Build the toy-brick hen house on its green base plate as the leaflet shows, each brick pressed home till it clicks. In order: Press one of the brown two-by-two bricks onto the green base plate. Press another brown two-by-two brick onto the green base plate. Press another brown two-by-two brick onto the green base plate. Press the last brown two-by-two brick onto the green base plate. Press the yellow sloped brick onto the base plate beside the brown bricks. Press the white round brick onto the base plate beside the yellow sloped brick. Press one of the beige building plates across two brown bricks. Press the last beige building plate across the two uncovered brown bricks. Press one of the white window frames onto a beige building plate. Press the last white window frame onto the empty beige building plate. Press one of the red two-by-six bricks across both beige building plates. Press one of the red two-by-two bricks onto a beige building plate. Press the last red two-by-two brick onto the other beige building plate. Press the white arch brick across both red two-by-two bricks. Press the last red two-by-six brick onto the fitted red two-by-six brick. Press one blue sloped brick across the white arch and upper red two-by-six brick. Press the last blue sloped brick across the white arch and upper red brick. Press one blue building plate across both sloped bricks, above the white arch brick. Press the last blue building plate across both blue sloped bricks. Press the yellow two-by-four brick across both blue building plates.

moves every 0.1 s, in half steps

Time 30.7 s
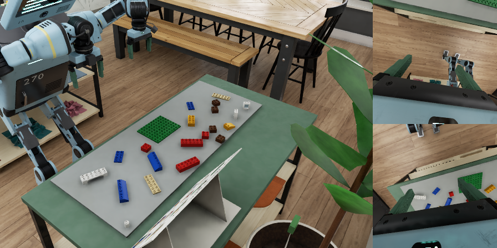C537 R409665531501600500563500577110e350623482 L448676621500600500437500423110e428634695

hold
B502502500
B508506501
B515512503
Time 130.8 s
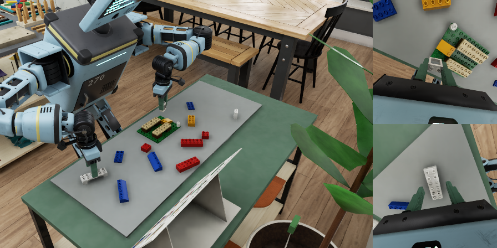C537 R419724467500600500446500584055e344657456 L478715564500600500464501407031e523655628

L445496434500536500500e483492409
L449502440500532500500e478498415
L456506449500528500500
L467506462498520502500
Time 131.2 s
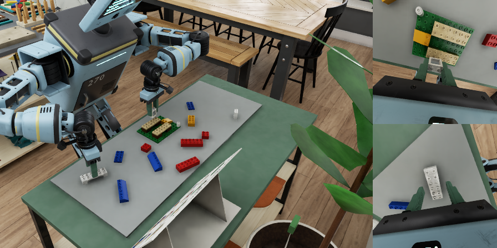C537 R419724467500600500446500584055e344657456 L468716551500600501443501418031e519654610

L478512476498514502500
L489512487498508500500
L495510492
L498506498
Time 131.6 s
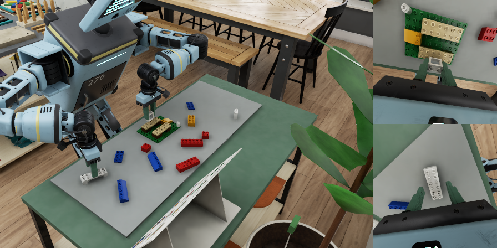C537 R419724467500600500446500584055e344657456 L465718549500600500439500420031e517656605

hold
hold
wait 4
L500504498
L502508498
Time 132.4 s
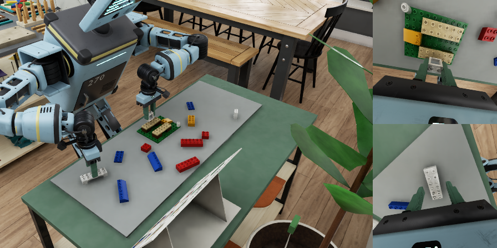C537 R419724467500600500446500584055e344657456 L465718549500600500440500420031e517657605

L500510498
L500508500
L500510500
L500514500
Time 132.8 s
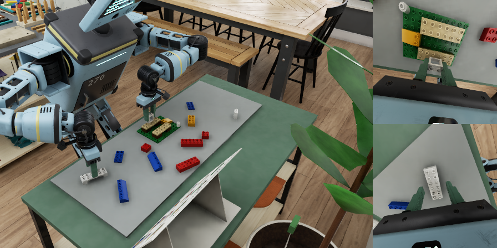C537 R419724467500600500446500584055e344657456 L465720548500600500440500420031e517658605

L500518500
L500520500
L500520500
L500518500
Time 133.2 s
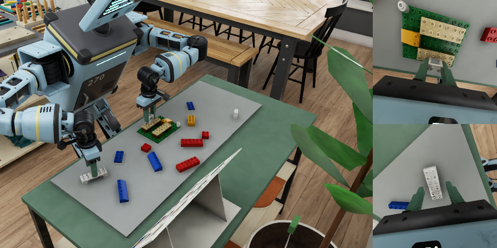C537 R419724467500600500446500584055e344657456 L465721548500600500440500420031e517659605

L500510500
L500504500
L500502500
hold
hold
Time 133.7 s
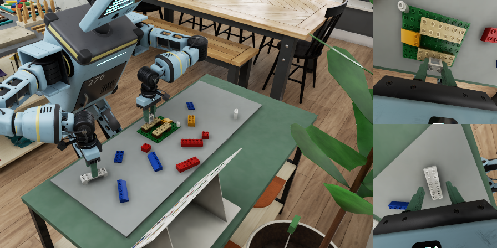C537 R419724467500600500446500584055e344657456 L465721548500600500440500420031e517659605

L500502500500500500513
hold
hold
hold
